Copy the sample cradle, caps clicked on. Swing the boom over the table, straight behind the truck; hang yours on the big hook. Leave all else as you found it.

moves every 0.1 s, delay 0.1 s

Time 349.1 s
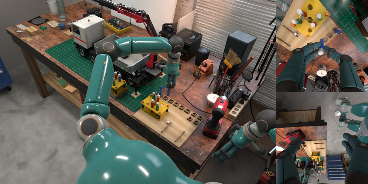C543 R584684370475594523434500425110t500436646i512563647m488563647e630641289 L538688460500600501499499600005t500512646i512489647m488489648e465625444

L478505473499494501500
L483508484499496501500
L492508493499498500500
L498508498
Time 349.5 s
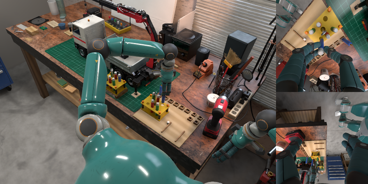C543 R584684370475594523434500425110t500436646i512563647m488563647e630641289 L532690452500600500493500600005t500512646i512489647m488489648e458623443

L500506500i500505498m500505497
L500503500
L500502500
hold
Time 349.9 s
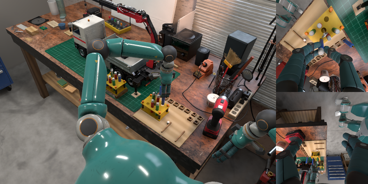C543 R584684370475594523434500425110t500436646i512563647m488563647e630641289 L531692451500600500492500600005t500512646i512490647m488490647e458624444

L500501500
hold
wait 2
L500500500501500501500
L500500500502500502500
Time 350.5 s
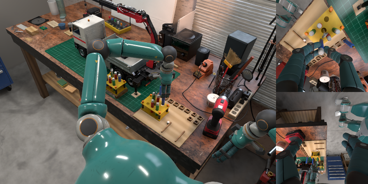C543 R584684370475594523434500425110t500436646i512563647m488563647e630641289 L531692451499600500492500600005t500512646i512490647m488490647e458624444

L500501500
L500503500
L499505500
L499505500
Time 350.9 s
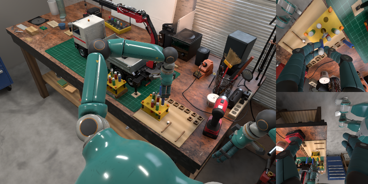C543 R584684370475594523434500425110t500436646i512563647m488563647e630641289 L531693451498600501493498600005t500512646i512490647m488490647e459624444

L500504500
hold
hold
hold
L500505500
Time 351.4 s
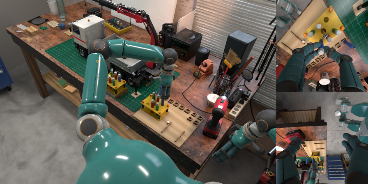C543 R584684370475594523434500425110t500436646i512563647m488563647e630641289 L531695451498600501493498600005t500512646i512490647m488490647e459625444

L500512500
L500517501
L500517501
L500514500
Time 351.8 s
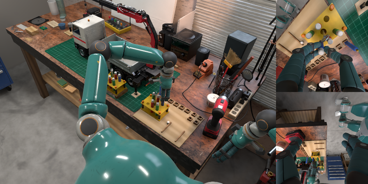C543 R584684370475594523434500425110t500436646i512563647m488563647e630641289 L531701452498600501493499600005t500512646i512490647m488490647e460627445

L500510500t500496499i500503499m500504499
L500506500t500499500i500501500m500501500
Lt500501500i500499500m500499500
Lt500502500i500498500m500498500
